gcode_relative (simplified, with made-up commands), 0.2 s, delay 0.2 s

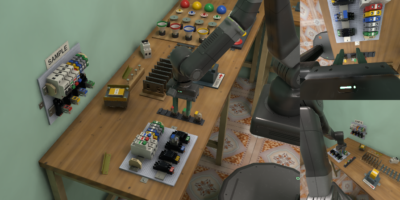R 409 260 114, 0 1 -100, 100 0 0, 38. Base. Camera 48 1303 1058, 33 -70 -63, -92 -40 -3

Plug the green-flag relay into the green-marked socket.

G91 G1 X3.6 Y-29.0 Z-16.6
